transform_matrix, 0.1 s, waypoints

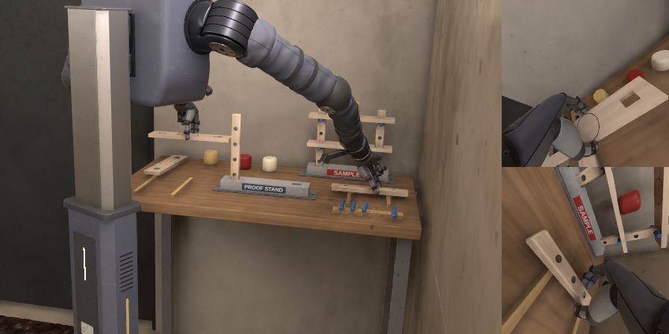R 723 -299 31, 22 -45 -86, 90 44 0, 35, tips 15 21 124, 24 71 125, 6 71 125, -10 41 66, -21 39 59. L 541 330 133, 0 0 -100, -91 -42 0, 52, tips 15 -13 124, 24 -80 125, 8 -80 125, -10 -43 56, -22 -42 51. Base. Camera -997 -1102 585, 77 58 -26, 61 -79 3
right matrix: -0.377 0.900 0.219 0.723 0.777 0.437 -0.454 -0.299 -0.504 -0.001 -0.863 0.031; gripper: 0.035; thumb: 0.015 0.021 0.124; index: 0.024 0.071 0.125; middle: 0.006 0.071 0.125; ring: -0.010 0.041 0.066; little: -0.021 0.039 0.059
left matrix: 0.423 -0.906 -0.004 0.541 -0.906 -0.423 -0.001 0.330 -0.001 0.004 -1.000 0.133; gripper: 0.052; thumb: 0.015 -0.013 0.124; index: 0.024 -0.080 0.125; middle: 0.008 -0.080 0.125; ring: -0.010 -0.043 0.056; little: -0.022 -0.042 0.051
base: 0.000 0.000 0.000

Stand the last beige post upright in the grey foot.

right matrix: -0.366 0.904 0.223 0.724 0.775 0.428 -0.464 -0.300 -0.515 0.003 -0.857 0.026; gripper: 0.026; thumb: 0.015 0.025 0.124; index: 0.024 0.065 0.125; middle: 0.006 0.066 0.125; little: -0.021 0.039 0.058
left matrix: 0.420 -0.908 0.004 0.541 -0.908 -0.420 0.001 0.329 0.001 -0.004 -1.000 0.133; gripper: 0.038; thumb: 0.017 -0.043 0.118; index: 0.022 -0.065 0.123; middle: 0.007 -0.065 0.121; ring: -0.010 -0.042 0.056; little: -0.021 -0.042 0.051
base: 0.000 0.000 -0.001
